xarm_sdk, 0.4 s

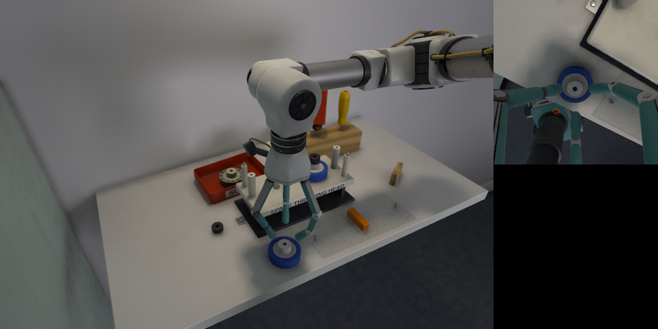R 371 -259 81, 0 0 -100, -71 -70 0, 44, tips 0 -28 199, 25 14 200, -24 14 199. Base. Camera 260 207 586, 31 -75 -58, -94 -35 -4
arm.set_servo_cartesian([370.5, -259.3, 80.8, 179.9, 0.2, -45.3])
arm.set_gripper_position(212)
arm.move_thumb(0.0, -28.2, 199.3)
arm.move_index(24.6, 14.0, 199.5)
arm.move_middle(-24.4, 14.1, 199.4)
base.move(0.0, 0.0, 0.0)

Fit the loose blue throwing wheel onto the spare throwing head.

arm.set_servo_cartesian([371.0, -258.7, 72.5, 180.0, 0.3, -45.7])
arm.set_gripper_position(211)
arm.move_thumb(0.0, -27.8, 199.2)
arm.move_index(24.1, 14.1, 199.5)
arm.move_middle(-24.5, 14.4, 199.4)
base.move(-0.1, 0.1, 0.0)
